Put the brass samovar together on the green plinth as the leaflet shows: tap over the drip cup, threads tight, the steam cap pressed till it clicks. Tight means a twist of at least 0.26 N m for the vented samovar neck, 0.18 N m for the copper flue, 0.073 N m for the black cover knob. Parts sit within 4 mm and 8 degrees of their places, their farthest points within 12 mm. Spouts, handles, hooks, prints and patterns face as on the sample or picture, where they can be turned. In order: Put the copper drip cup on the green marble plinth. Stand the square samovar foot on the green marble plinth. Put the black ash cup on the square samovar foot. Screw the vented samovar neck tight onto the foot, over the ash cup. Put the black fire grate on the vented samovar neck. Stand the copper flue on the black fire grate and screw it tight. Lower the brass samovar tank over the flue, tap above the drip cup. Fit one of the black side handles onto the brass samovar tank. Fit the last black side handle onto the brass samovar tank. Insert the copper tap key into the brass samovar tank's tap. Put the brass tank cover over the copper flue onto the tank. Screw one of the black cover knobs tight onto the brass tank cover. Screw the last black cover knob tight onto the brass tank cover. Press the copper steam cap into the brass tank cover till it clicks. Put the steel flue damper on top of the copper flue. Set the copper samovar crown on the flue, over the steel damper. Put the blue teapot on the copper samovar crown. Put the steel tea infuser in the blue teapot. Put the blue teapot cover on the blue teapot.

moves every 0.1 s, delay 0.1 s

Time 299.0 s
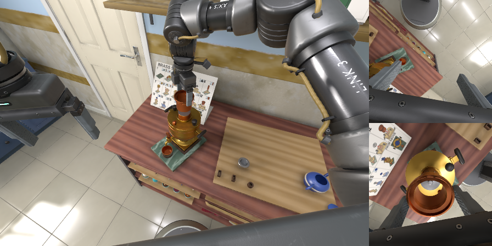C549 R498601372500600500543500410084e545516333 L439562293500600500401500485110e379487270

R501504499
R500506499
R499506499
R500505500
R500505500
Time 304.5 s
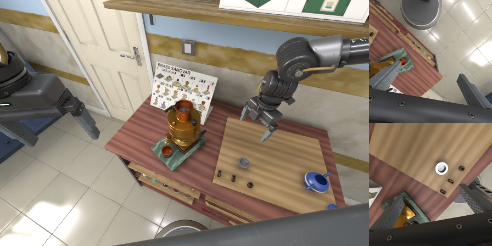C549 R570619343500600500544500410109e618523320 L439562293500600500401500485110e379487270

R555523477
R554524477
R554525478e541533457
R554525478e536532455
R554526478
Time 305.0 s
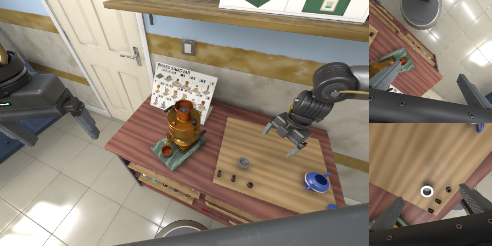C549 R593629334499600500545501410109e640535302 L439562293500600500401500485110e379487270

R553526478
R552527478
R552527479
R552529478
R551529479
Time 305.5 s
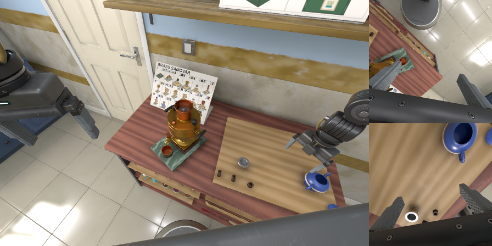C549 R622643323499600500544501410109e653548280 L439561293500600500401500485110e379487270

R551530479500499499500
R551529480e507510472
R547529482e505504480
R542527484e503501487
R531521488e502501493
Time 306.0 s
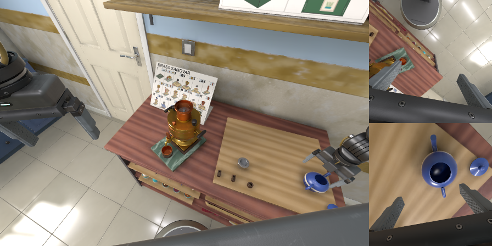C549 R643656315499600500545500411109e657555264 L439562293500600500401500485110e379487271

R520514493e501501496
R510506497e501500498
R503502499
hold
hold
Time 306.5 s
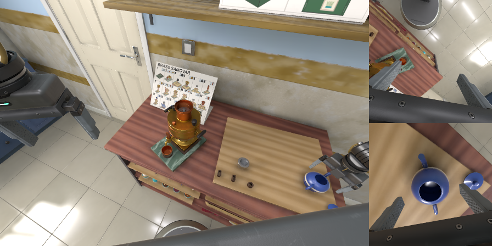C549 R653662311500600500545500411109e658555262 L439562293500600500401500485110e379487270

hold
R499509500
R499519500
R499526500
R499526501
